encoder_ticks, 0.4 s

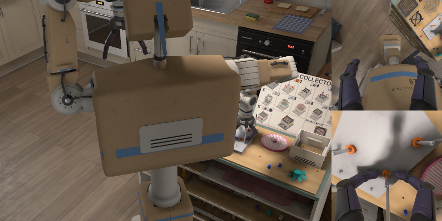R joints 60 59 -102 84 -50 -11 -148, 305 -448 27, 0 1 -100, -17 -99 0, 32, tips 0 -25 129, 0 23 130. L joints 158 2 -108 93 -70 67 -88, 275 72 558, 0 0 -100, 0 -100 0, 126, tips 0 75 146, 0 -74 147. Torso joints 702. Base. Camera -966 200 1148, 81 -18 -56, -23 -97 -2
2725,2721,888,3005,1480,1921,367,32,0,-25,129,0,23,130,3844,2073,815,3108,1254,2808,1047,126,0,75,146,0,-74,147,702,0,0,2048

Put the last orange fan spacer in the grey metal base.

2725,2724,888,3007,1480,1920,367,23,0,-18,128,0,19,128,3845,2072,815,3107,1254,2809,1046,126,0,75,146,0,-74,147,702,0,0,2048
